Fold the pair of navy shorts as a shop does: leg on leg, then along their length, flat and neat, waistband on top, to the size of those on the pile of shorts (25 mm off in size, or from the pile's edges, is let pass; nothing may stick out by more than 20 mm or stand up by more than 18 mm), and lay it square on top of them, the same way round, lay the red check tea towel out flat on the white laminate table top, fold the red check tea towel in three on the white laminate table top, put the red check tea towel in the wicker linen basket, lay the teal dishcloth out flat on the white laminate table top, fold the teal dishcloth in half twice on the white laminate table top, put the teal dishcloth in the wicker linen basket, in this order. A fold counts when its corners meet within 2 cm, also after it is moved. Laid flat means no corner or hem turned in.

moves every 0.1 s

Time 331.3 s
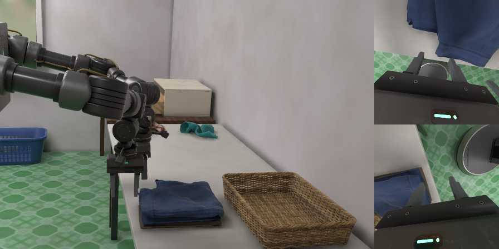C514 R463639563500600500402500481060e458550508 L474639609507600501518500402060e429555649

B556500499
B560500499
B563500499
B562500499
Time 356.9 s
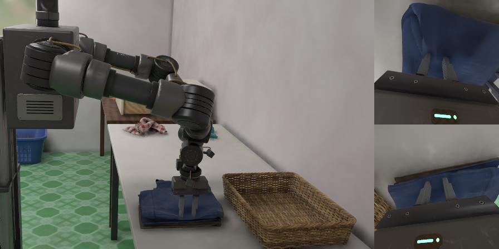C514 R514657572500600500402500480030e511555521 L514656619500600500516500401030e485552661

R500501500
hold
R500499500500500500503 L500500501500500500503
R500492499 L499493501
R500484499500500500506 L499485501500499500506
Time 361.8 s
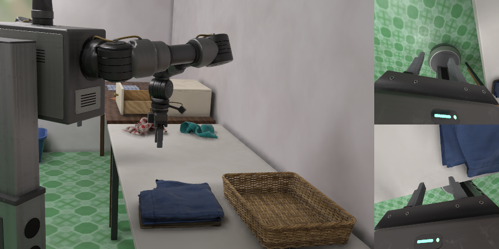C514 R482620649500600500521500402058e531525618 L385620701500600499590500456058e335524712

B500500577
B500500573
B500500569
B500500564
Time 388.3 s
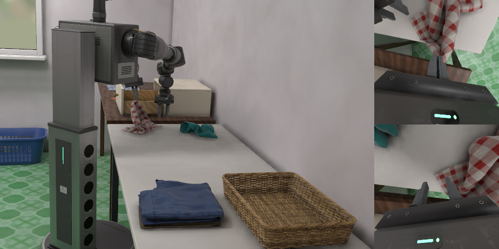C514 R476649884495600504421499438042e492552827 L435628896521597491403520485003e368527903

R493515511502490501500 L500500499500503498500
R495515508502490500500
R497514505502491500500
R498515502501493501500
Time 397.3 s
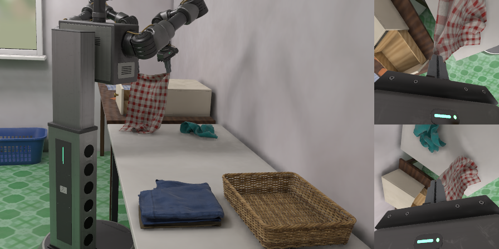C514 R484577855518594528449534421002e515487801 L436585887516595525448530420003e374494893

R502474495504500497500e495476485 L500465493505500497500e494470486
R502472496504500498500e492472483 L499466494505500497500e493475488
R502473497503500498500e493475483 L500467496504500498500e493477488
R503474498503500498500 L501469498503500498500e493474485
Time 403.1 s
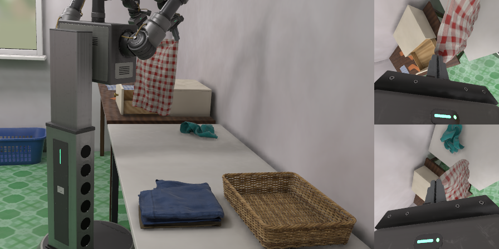C514 R494531845531585542450552431002e505458764 L446531880531585543450553431003e366458865

B477501445
B473502437
R500499499 L500499499 B471502432
R499499499500501500500 B469502427
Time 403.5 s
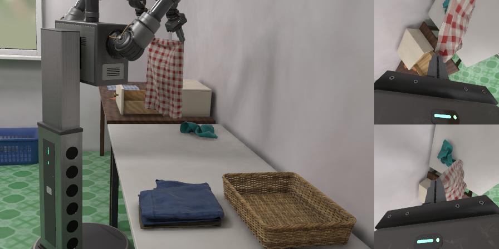C514 R501530819537585537440553440002e497458734 L458530861538585538440553440003e379458859

L499500500 B466502423
B466502422
B466503422
B467503423
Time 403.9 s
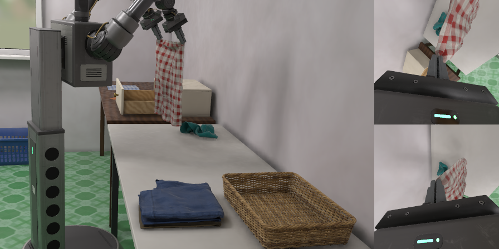C514 R502530782545585528427553456002e479458699 L471530833545585528428553456003e394458849

B469502429
B471502434
B474502440
R500500502 B478502448
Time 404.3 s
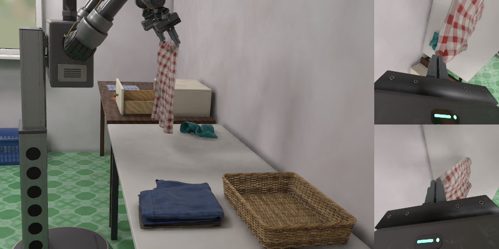C514 R495530744550585516419553474002e457458673 L477530801551585517419553474003e404458837

L500500501 B482501459
R501501502 B487501470
L501501503 B491501480
hold
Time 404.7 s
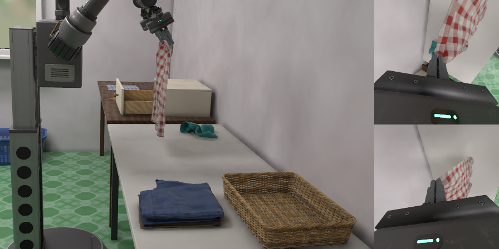C514 R490530730552585512417553482002e445458663 L476530789552585512417553482003e408458831

R502500503 L500500503
hold
hold
R499500499 L500500499
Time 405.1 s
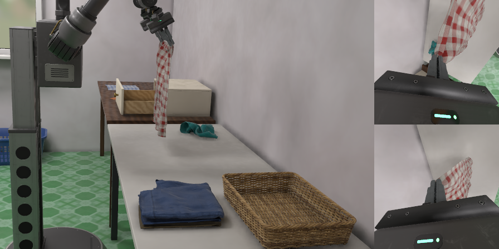C514 R490530731551585511417553482002e445458663 L477530789552585511417553482003e408458831

hold
hold
hold
hold
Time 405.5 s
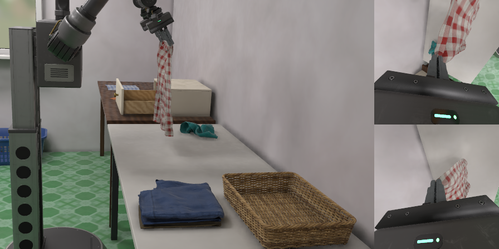C514 R489530730552585511417553482002e444458663 L476530788552585511417553482003e408458831

B500500500
hold
hold
R501500500 L501500500
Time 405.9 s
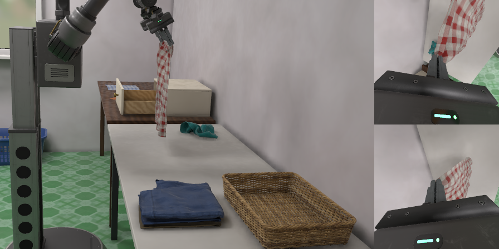C514 R490530730552585511417553482002e444458663 L476530788552585511417553482003e408458831

R504500501500500499500 L504500501500500499500
R507501501500500498500 L507501502
R511501502501500498500 L510501503501500498500
R514501502501500497500 L513501504501500497500
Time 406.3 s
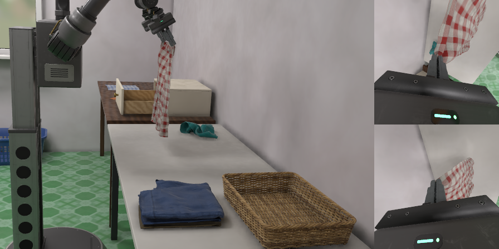C514 R492530731553584511418554482002e446459664 L479530789553584512418555482003e409459831

R516501502501500497500 L516502504501500496500
R518502503501500496500 L518503505501500496500
R521503504501500495500 L521503506501500496500
R524503504501500495500 L523503507501500495500
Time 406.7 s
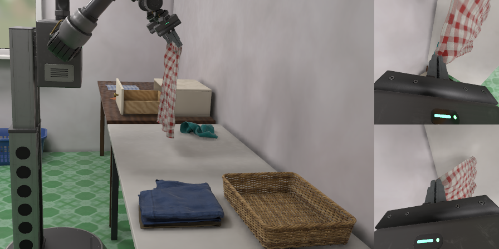C514 R500531732558581512421559483002e449462665 L487531791558581513421559483003e413461831

R526504504501500495500 L525503507501500494500
R527504505501500494500e508507505 L526504507501500494500
R528504505502500493500e508507505 L528504507502500494500
R529504505502500493500 L529504508502500494500
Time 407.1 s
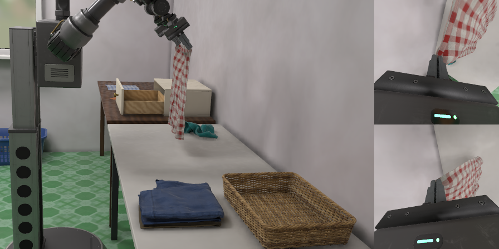C514 R512533734564575514426566484002e453465667 L498533794564575514426566484003e417465831

R531505505502500493500 L530505508502500493500
R532506506501500493500 L531506508502500493500e512511498
R533506506501500493500 L532506508501500493500e513511497
R533506507502500493500 L533506509501500493500
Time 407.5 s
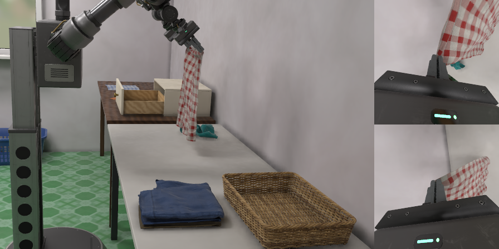C514 R524535736570570515432572485002e458471670 L510535797570570516432572485003e423470830

R532506506502500493500 L532506509502500492500
R533506506502500492500 L532506508502500492500
R533506507502500492500e511514509 L533506508502500492500
R533507507501500492500e510514510 L533507508502500493500
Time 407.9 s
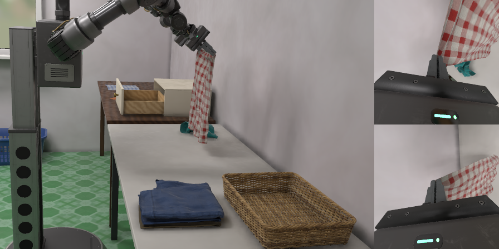C514 R540538739578560517441580487002e464477673 L526538800578560517441580487003e430476829

R532507507501500493500e511516510 L532508508502500493500
R531507507502500493500e511518508 L531508509502500493500
R531508507502500493500e510518509 L530507508501500493500
R529508507502500493500e512522507 L529507507501500493500
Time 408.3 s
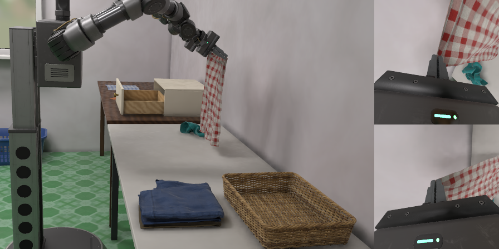C514 R553542742583552518449585489002e468484677 L540542803583552518449585489003e436484827

R528507506502500493500e514526504 L528507507502500493500e514523500
R527507505501500494500 L527508506502500494500e514526501
R526508505501500494500 L525508506501500494500e512522498
R523507506501500494500 L523507506501500494500e510518495
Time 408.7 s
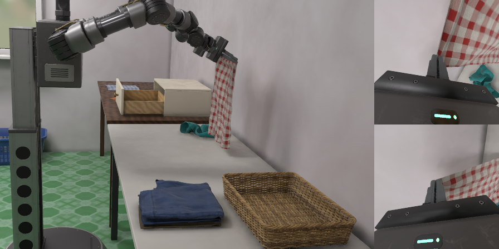C514 R564545744587545519456589490002e473494680 L550545806587545519456589491003e441494826

R521506505502500495500 L521506506501500495500
R519505504502500496500e509522503 L519505505501500495500
R517506503501500496500e508522502 L517505504501500496500e508520500
R515505502501500496500 L515505503501500496500e507519501
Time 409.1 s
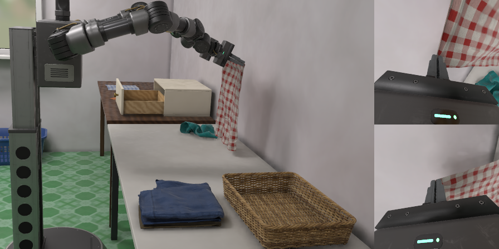C514 R574548746590538520463592492002e476502683 L560548808590538520463592492003e445501824

R513504503501500497500 L512504504e505514499
R509502503500500498500 L509502503500500497500
R506502502500500498500 L506501502
R504500500 L503501501
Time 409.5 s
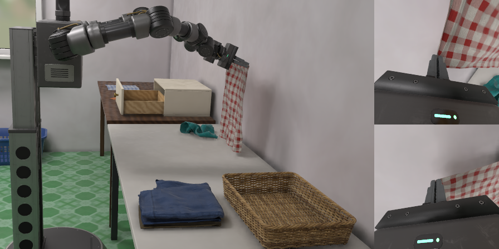C514 R578549748592535520466594492002e477506686 L564549809592535520466594492003e447506824

L501500500
hold
hold
R499499500
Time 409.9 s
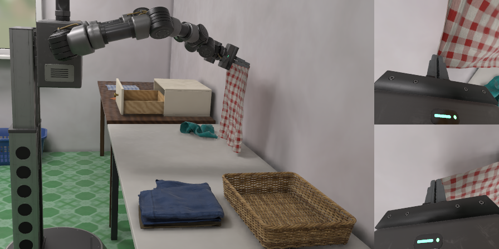C514 R579550747592534520466594492002e477507686 L565550809592535520466594492003e447507823

hold
R496502499 L497502500
R492506497 L492506498
R488509497500500501500 L488509497500500501500
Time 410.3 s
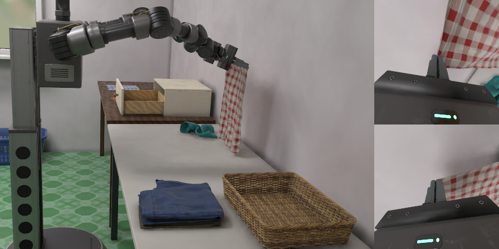C514 R577551747592534520466594492002e477506684 L563551809592535520466594492003e447506824

R486510497500500502500 L486510497
R485511496 L484511497500500502500
R484512495499500502500 L483512497
R482513495499500502500 L482512496500499502500
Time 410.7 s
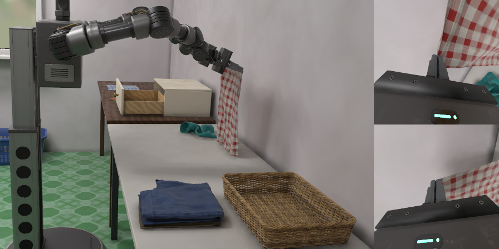C514 R571556746591537520464593492002e478506680 L557556807591536519464593492003e445505828

R480514495499501502500 L480514495500499503500
R479514495499501503500e500498494 L479514495499500503500
R478514495499500503500e499496494 L478514496499500503500
R477514495499500503500e500498493 L476515496499500503500
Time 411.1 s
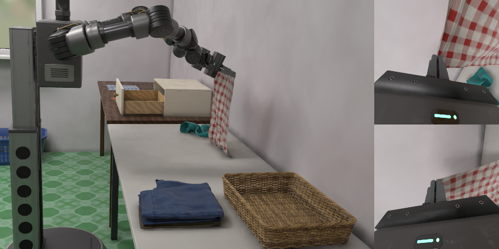C514 R562562744589540520461591491002e478505677 L548562805589540519461591491003e444505831

R476515494499500503500e500499492 L476515495500500503500
R476516493500500504500e501500494 L476516494500500504500
R476516493499500504500 L476516494499499504500
R475517493499500504500 L475517494499499504500
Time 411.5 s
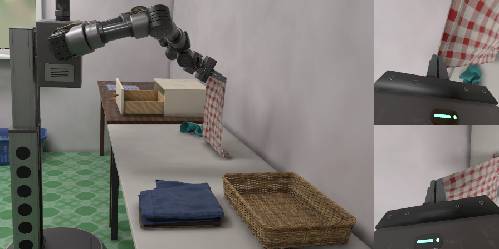C514 R551568741587545520456589490002e478505673 L538568803587545519456589490003e443505834

R475518494499501503500 L475518495499500504500
R476519495499501504500 L476518495499500504500
R477518495499500504500 L476518495499500504500
R477518494499500504500e501503501 L476519495500500504500
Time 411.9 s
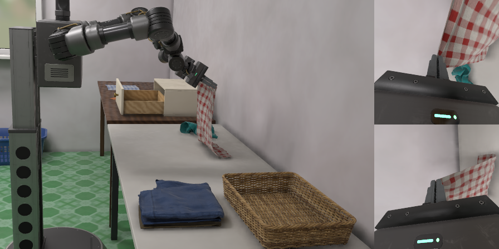C514 R541576739585550519451587490002e478507672 L527576801585550518451587489003e443506836

R476519493499500504500e501503503 L477519494500500504500
R477519494499500504500e501503504 L478518494499499504500
R478519495498500504500e501504504 L477519495499499504500
R479519495498500504500 L478519496499500504500
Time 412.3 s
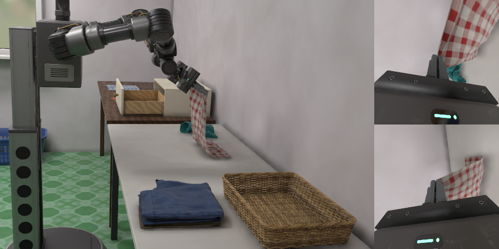C514 R531584737582555518447584488002e479509673 L517584798582555518447584488003e444509835

R479518495499501504500 L479518496499500504500
R480517495499501504500 L480518496499500504500
R481517495499500503500 L481518496500500504500
R482517495499500503500 L482517496500499503500
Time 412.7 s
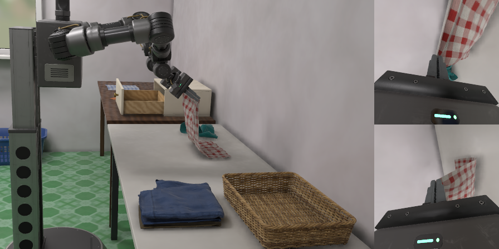C514 R522592735579559518442581487002e479512674 L509592797579559517442580487003e445512834

R484516495499500503500 L484515496500499503500
R485515496499500503500 L485515496500500503500
R486514497499500503500 L486514497499500503500e503504495
R487512497 L487512498
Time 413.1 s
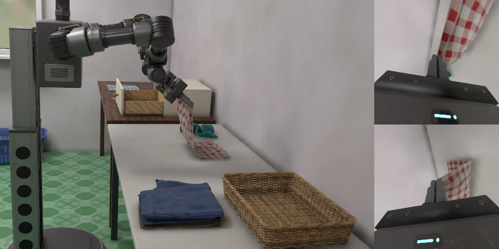C514 R517598734576562517439578486002e480515676 L503598795577562517439578487003e447515832

R489511497499501502500 L488511498500500502500
R492508498 L492507499500500502500
R497503499500500501500 L497503499
hold
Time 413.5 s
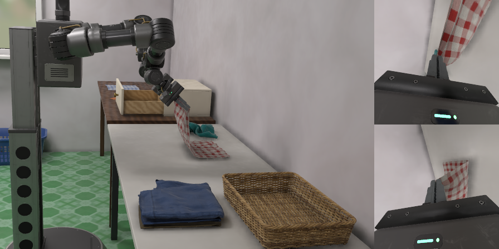C514 R512602733575564516437577486002e480517678 L499601795575564516437577486003e447516831

hold
hold
hold
hold
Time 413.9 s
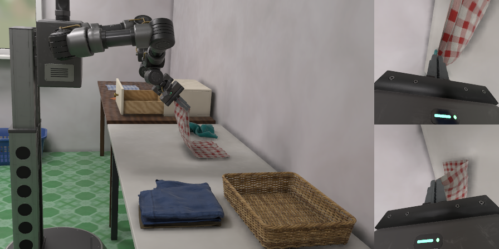C514 R513601733575564517437577486002e480517677 L499601794575564516437577486003e447516831

hold
hold
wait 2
R497503499e499497505 L497503500
R493506499500501501500e499499509 L494506500500500501500
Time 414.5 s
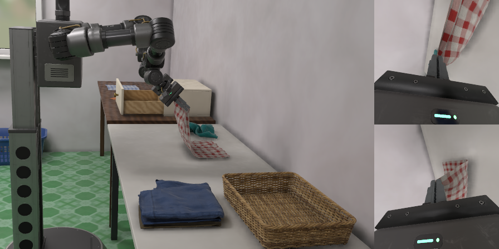C514 R512602733575564517437577486002e480517678 L499602794575564516437577486003e447516830

R490508498499501502500e500504508 L491509500500500502500
R489509498499501502500e500505508 L490510499500501502500
R488511498499501502500 L490511499500501502500
R488512498499501502500 L489511499500500502500
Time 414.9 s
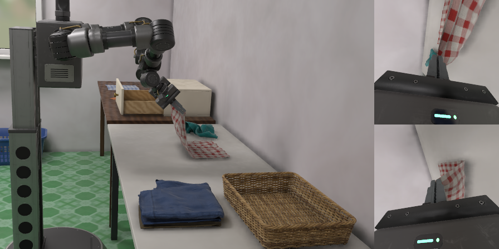C514 R507606732573567515435574486002e480518681 L494607794573566515435575487003e448519830

R487512498500501502500 L488513498499500503500
R485513497500501503500 L487514498499501503500
R484514497499501503500 L486515499500501503500
R483515497499501503500e498504518 L485516498500501503500
